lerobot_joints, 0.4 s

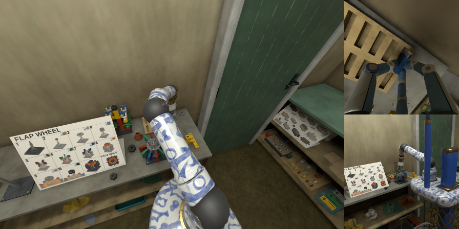R joints -20 62 -47 75 56 52 48, 685 -55 50, 23 1 -97, 7 -100 1, 11, tips 0 -16 146, 10 8 145, -10 7 144. Torso joints 582. Base. Camera 18 127 748, 67 -21 -72, -30 -96 0
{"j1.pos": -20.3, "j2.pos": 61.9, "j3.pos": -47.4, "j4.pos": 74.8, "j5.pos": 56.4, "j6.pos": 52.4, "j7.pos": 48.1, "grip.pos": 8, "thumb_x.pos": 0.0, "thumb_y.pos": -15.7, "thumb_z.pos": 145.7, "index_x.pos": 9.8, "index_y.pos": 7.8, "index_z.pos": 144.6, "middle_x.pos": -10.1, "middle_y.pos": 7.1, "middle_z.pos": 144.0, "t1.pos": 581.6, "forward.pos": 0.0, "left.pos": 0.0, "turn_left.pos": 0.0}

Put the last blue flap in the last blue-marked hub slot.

{"j1.pos": -20.5, "j2.pos": 60.5, "j3.pos": -48.2, "j4.pos": 74.6, "j5.pos": 55.2, "j6.pos": 53.7, "j7.pos": 48.4, "grip.pos": 0, "thumb_x.pos": 0.0, "thumb_y.pos": 1.7, "thumb_z.pos": 136.4, "index_x.pos": -3.3, "index_y.pos": -5.0, "index_z.pos": 134.8, "middle_x.pos": 3.6, "middle_y.pos": -4.4, "middle_z.pos": 134.0, "t1.pos": 581.7, "forward.pos": 0.0, "left.pos": 0.0, "turn_left.pos": 0.0}
